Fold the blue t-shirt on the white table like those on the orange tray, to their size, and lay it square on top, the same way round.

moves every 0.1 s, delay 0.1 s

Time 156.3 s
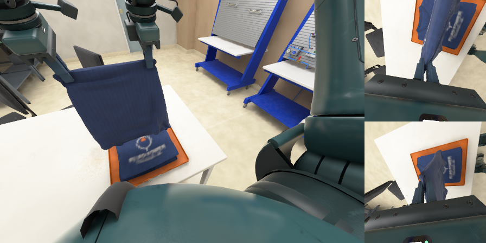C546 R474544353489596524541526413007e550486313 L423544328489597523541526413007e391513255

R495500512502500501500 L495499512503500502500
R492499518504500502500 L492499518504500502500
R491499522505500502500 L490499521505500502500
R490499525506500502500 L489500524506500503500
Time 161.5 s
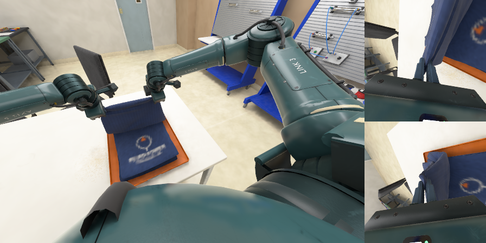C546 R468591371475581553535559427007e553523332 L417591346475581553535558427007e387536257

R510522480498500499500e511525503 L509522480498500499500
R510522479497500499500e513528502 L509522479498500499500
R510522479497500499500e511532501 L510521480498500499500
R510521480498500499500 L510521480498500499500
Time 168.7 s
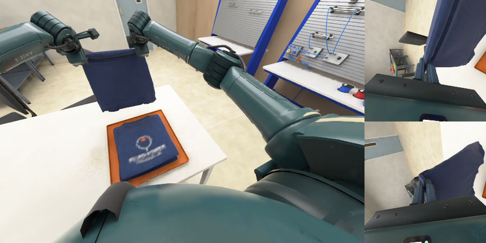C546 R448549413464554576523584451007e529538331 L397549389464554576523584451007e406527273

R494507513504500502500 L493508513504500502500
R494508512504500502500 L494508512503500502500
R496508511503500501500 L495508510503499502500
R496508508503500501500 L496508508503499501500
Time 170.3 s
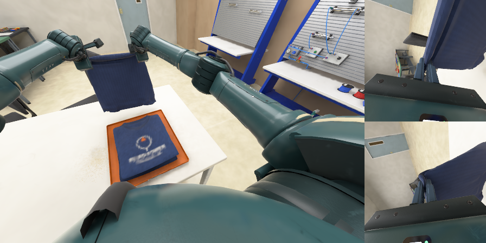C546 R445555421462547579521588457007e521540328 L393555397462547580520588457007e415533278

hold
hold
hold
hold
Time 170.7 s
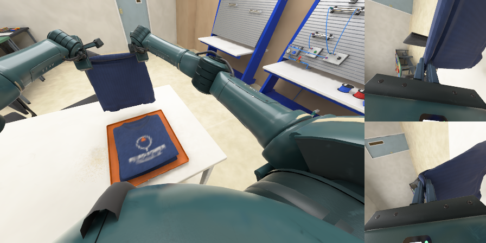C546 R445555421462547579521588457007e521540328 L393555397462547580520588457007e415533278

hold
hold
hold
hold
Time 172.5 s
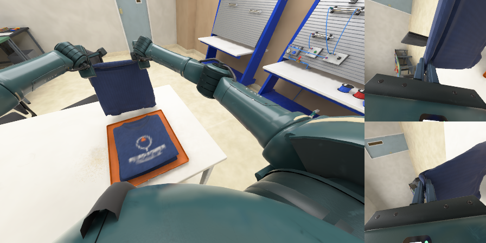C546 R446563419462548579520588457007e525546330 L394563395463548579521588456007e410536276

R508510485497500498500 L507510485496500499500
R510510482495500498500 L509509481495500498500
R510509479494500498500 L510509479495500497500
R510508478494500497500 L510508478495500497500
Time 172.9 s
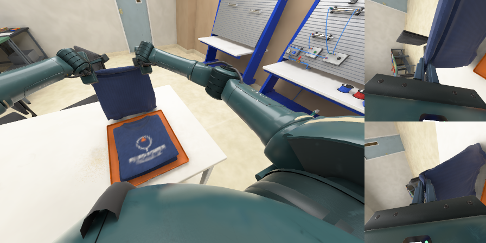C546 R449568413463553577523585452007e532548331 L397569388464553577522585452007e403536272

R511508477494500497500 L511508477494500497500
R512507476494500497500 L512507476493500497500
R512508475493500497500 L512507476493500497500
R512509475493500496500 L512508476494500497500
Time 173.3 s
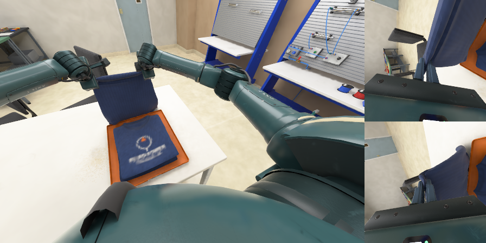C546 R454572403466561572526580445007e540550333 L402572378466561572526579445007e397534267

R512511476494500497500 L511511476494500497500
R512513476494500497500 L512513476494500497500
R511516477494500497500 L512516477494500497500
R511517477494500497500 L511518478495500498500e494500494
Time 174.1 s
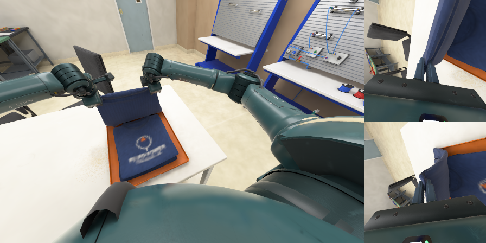C546 R463583382471574561532567433007e551553333 L412584358471574561532567433007e389534260

R511520478496500497500 L510519479495500498500
R511520478496500498500 L510520478495500498500
R511520479496500498500 L510520479496500498500
R510520479496500498500 L510520479496500498500
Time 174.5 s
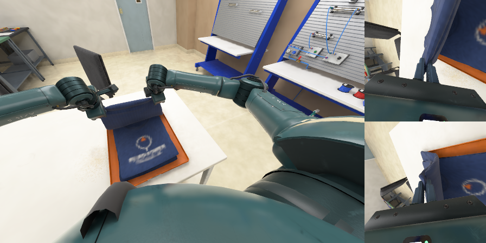C546 R468592372474579556534562429007e556557332 L416592348474579555534561428007e387537257

R510520479496500498500 L510520479496500499500
R511520479496500498500 L510521479497500499500
R510519480496500499500 L510520480497500498500
R510520480497500499500 L510520480497500498500
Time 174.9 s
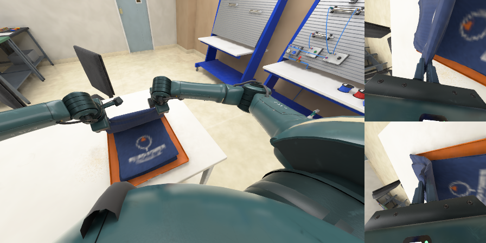C546 R472600363476582551535557426007e560561330 L421601339476582552535557426007e385540255

R510519480497501498500e507505497 L509520481497500499500
R509519481497500498500 L509519481497500499500
R508518482498500499500 L509518481497500499500
R509519481498500499500 L509518482497500499500
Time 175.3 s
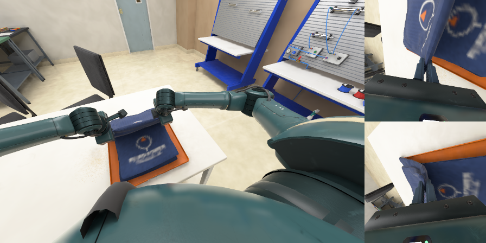C546 R476609355477585548536553423007e563565329 L425609330477585548536553423007e384544254

R509517481497500499500 L509517482498500499500
R509517481 L509517482498500499500
R509515482498500499500 L508516482498500499500
R509515483 L508516482
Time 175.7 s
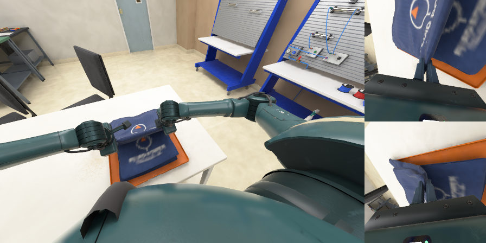C546 R480617347478586545537550422007e567569327 L428617322479586545537550422007e384548253

R508514483499500499500 L508514483499500499500
R508514483499500499500 L508513484e501504500
R508513484498500499500 L508513484498500500500e501506500
R507511486 L507512486e501506500
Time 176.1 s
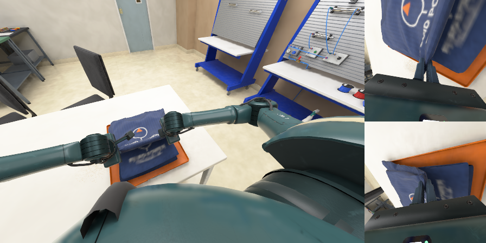C546 R483623339479587544537549421007e569572325 L432623315480587544537549421007e383551251

R507511486499500499500 L506511486
R507510488e503502498 L506509488499500499500
R506508489 L505509489
R504506491499500500500 L504507491
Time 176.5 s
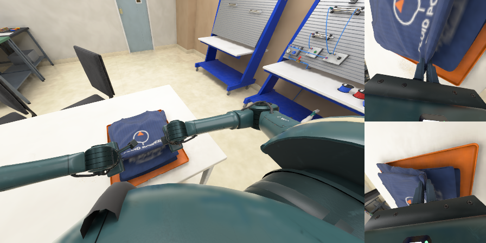C546 R486628333480588543538547420007e571574323 L435628309480588543537547420007e384554251

R503504494 L503504494
R501501498
hold
hold
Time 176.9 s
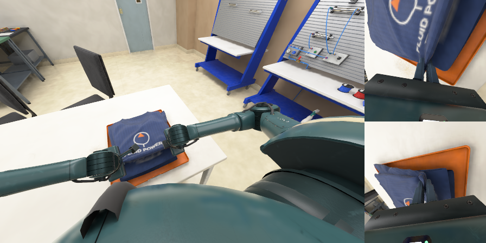C546 R488629331480588542538547420007e572575322 L436629306480588543538547420007e384556251

hold
R501503497 L501503497
R503505495499500499500 L502505495499500500500
R504506493 L503507493
R504507493499500499500 L504507493498500499500
R503507493498500499500 L503507493
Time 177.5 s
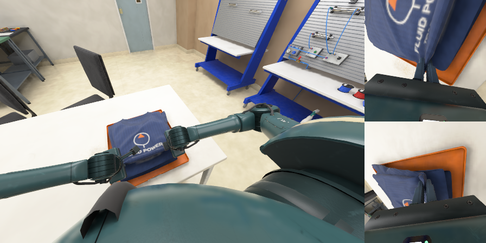C546 R488631329480589542538546420007e572576322 L437631305480588542538547420007e384557251

R503507494497500499500 L503506494497500499500
R503506495 L502506495
R502506496 L502505496
hold
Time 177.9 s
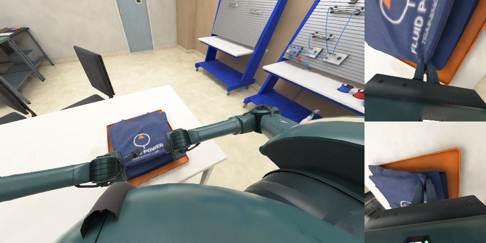C546 R489633327480589540538545419008e573577321 L438633303481589540538545419008e384558251

hold
hold
R502503497498500499510 L501502497499500499510
R503503496499500499522e501504497 L501502496499500499522
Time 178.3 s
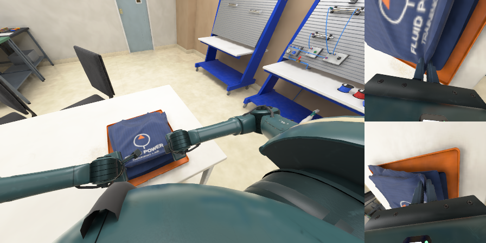C546 R489633327480589541538545419009e573577321 L438633302481589541538545419008e384558251

R502501496e501505497 L502501496
R503501495499500499518e501504497 L502499497499500500519
R502501496e502503498 L502498497
R503500495499500499506e502502498 L502497496500500500506
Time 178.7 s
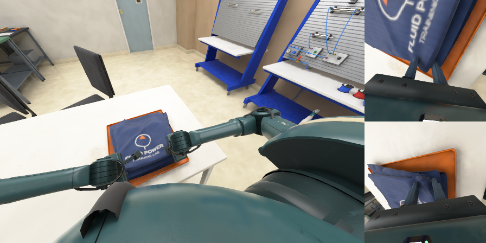C546 R490633325481589540538545419038e573578320 L439634301481590540538544419038e384559250

R503498493 L502496494
R504496492498500499500 L503495493498500499500
R504493492497499499500 L504493492496500498500
R504490492496499498500 L505490492496500498500
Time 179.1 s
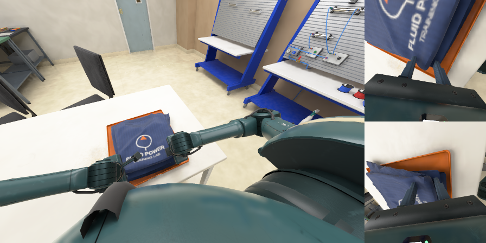C546 R491632322482590539539543418044e574579319 L440632298482590539539543418044e384558250

R504486492494500497500 L505486491494500497500
R503482492492500497500 L504482492492500496500
R502477495491500496500 L502478495491500496500
R501474498490500495500 L501475497490500495500
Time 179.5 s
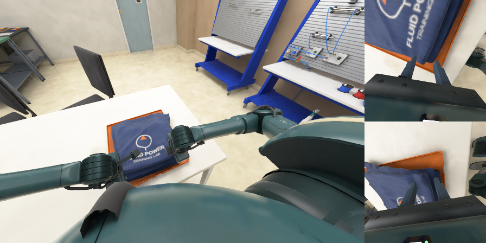C546 R493626319485594530540534415044e574577321 L442626294486594530540534415044e383554249

R499471501489500495500 L500472501489500495500
R498471503489500495500 L499471504489500495500
R497474506490500495500 L498473506490500495500
R496476507490500495500 L496476507490499495500
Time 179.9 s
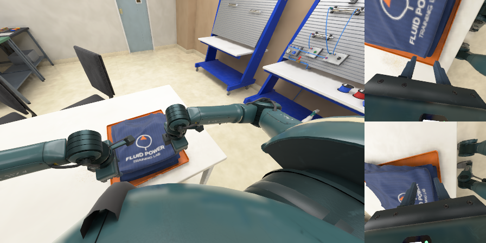C546 R493614319492598516542517411044e570572325 L442614295492599516542517411044e381547250

R496481507490500495500 L497481506490500495500e502489504
R497486506492500496500 L498486506492500496500e502491504
R498493503495500498500 L499493504495500497500e502496503
hold
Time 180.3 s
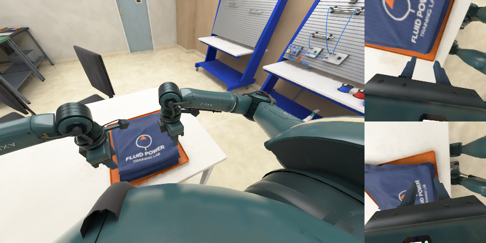C546 R492606322499600501543502410044e565568328 L440606297499600502543502410044e382542251

hold
hold
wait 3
L499501500
hold
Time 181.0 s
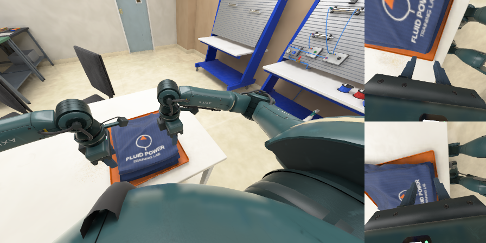C546 R491605322499600500543500410044e564567328 L440605298500600500543500410044e382542251

hold
hold
R501500507500498499500
R502500515500497499500
R503500521500495500500
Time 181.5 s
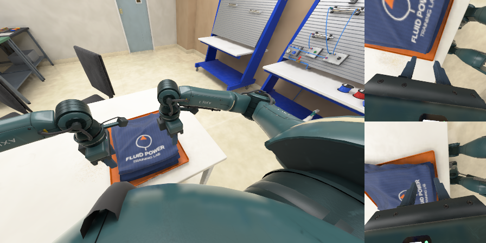C546 R492605323500600500544500410044e564567328 L440606298500600500543500410044e382542251

R503500524500494501500
R502500528501492501500
R502499531501491500500
R502500534500491500500
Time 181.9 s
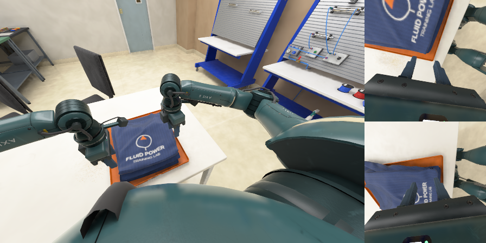C546 R493605333500600500552500415044e566565328 L440606298500600500543500410044e382542251

R502500536500490500500
R501500537501489500500
R499500537501489500500
R498501538501489501500
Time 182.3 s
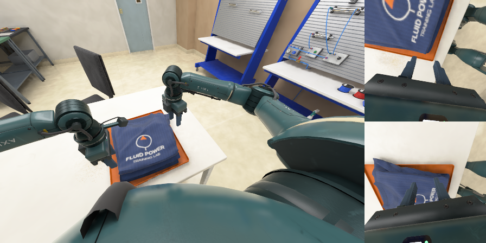C546 R494605348500600499564499423044e565562329 L440606298500600500543500410044e382542251

R498502537502488501500
R498504536503488501500
R497506535503489501500
R496507533503490501500
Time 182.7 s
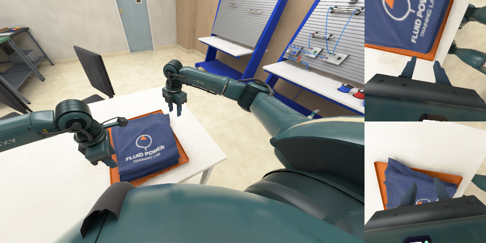C546 R493606364499600501577501436044e560560331 L440606298500600500543500410044e382542251

R496507531504490501500
R496508527504490501500
R496508524504491501500
R496506520503493501500
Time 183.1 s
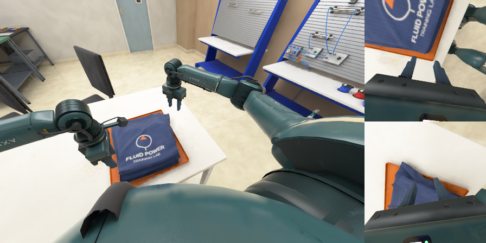C546 R492610378498600505585504448044e554559332 L440606298500600500543500410044e382542251

R497504516503495501500
R498502508
hold
hold
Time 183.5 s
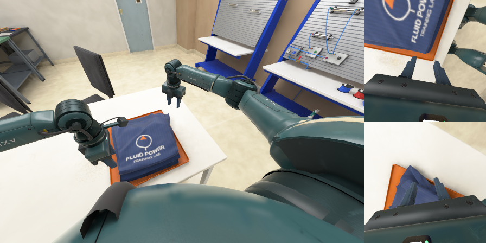C546 R490612384496600508589507455044e550558332 L440606298500600500543500410044e382542251

R501502501501498502500
R501504503501495503500
R501505504501493505500
R500505504502492506500
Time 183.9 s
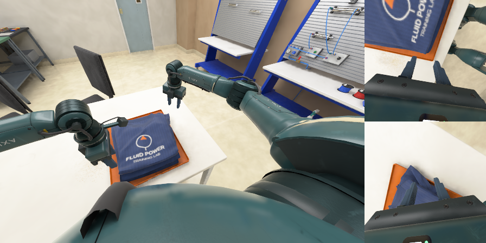C546 R491612385494599509591509459044e551559332 L440606298500600500543500410044e382542251

R500507504503491507500
R501508505504490508500
R501508506504490508500
R500509506505489508500
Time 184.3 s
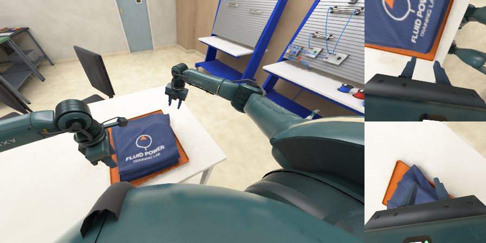C546 R491615387482598511594520472044e556562331 L440606298500600500543500410044e382542251

R499509506506489509500
R500509506506489509500
R499509506507489509500
R498509505507490508500
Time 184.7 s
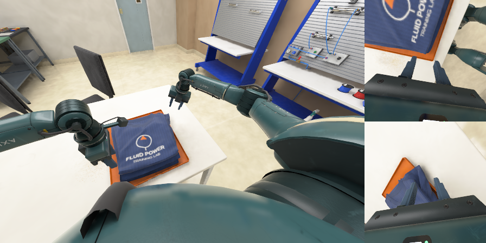C546 R491619389468594514594534490044e562565329 L440606298500600500543500410044e382542251

R498510504507491508500
R497509505508491509500
R498509505508492508500
R498509504508493507500
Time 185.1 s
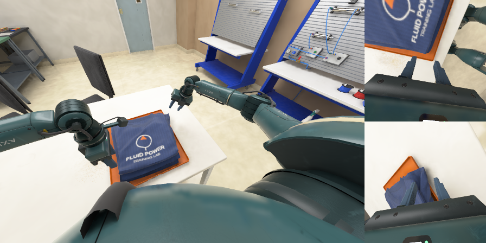C546 R490623391454587519589545508044e566570327 L440606298500600500543500410044e382542251

R497509503508493507500
R496508503508494507500
R496507504507495506500
R497507503506496505500
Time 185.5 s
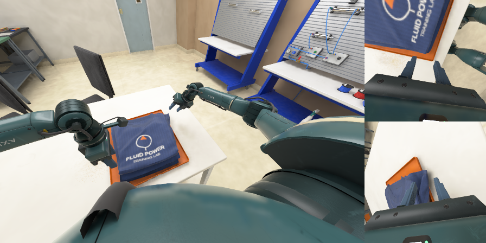C546 R488627393443579523582552523044e568574324 L440606298500600500543500410044e382542251

R497506502506496505500
R497506502506497504500
R497505501505498503500
R498503501503498502500
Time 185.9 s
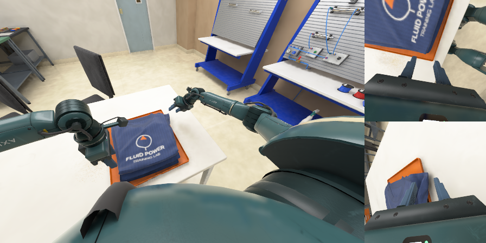C546 R487630394436573526577555533044e568577322 L440606298500600500543500410044e382542251

R499502500502499501500
R499501500
hold
hold
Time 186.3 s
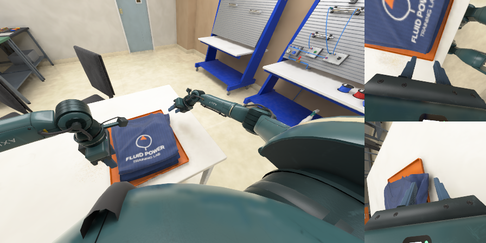C546 R486631394435570528575555536044e568579321 L440606298500600500543500410044e382542251

R498502501
R495505501
R493507502
R492509503
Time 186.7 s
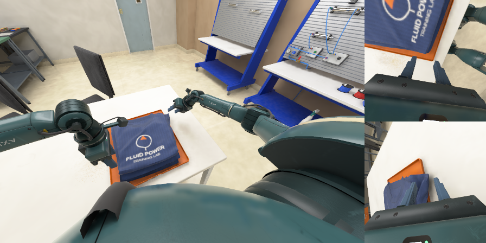C546 R485632395435570528575556536044e567579322 L440606298500600500543500410044e382542251

R491510503
R490510503
R490510504
R491509504
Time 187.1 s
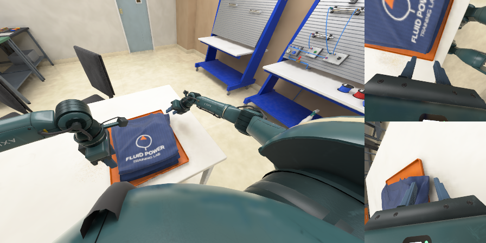C546 R481636396435570528575556536044e561580322 L440606298500600500543500410044e382542251

R493507503
R495505502
R497503501
hold
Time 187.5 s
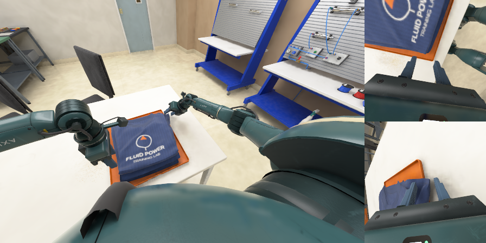C546 R478639397435570528575556536044e555581322 L440606298500600500543500410044e382542251

hold
R500500500500500500490
hold
hold
hold
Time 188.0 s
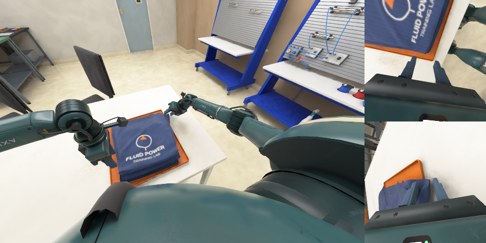C546 R478639397435570528575556536035e554581322 L440606298500600500543500410044e382542251

R500500500500500500490
hold
hold
hold
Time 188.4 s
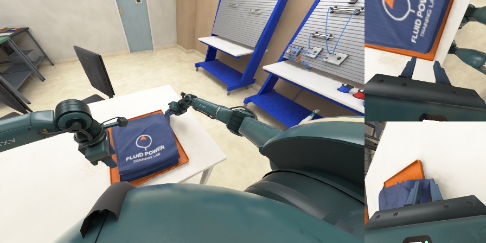C546 R478639397435570528575556536024e554581322 L440606298500600500543500410044e382542251

R500500499500500500490
hold
hold
hold
R500500501500500500493
